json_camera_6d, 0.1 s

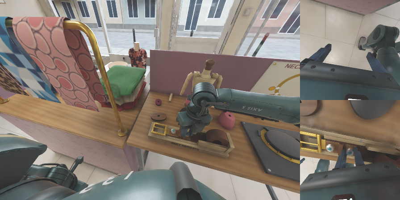R 161 144 433, 1 76 65, 99 -11 12, 24. L -310 416 456, 0 76 64, 97 17 -20, 110. Base. Camera 1220, 0 -76 -65
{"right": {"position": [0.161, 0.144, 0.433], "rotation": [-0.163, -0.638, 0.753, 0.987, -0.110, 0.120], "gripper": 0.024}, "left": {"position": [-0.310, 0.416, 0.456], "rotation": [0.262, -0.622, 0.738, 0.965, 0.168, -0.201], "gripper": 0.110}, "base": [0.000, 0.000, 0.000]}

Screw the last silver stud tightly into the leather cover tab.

{"right": {"position": [0.160, 0.144, 0.433], "rotation": [0.264, -0.624, 0.736, 0.964, 0.168, -0.204], "gripper": 0.000}, "left": {"position": [-0.310, 0.416, 0.456], "rotation": [0.262, -0.622, 0.738, 0.965, 0.168, -0.201], "gripper": 0.110}, "base": [0.000, 0.000, 0.000]}
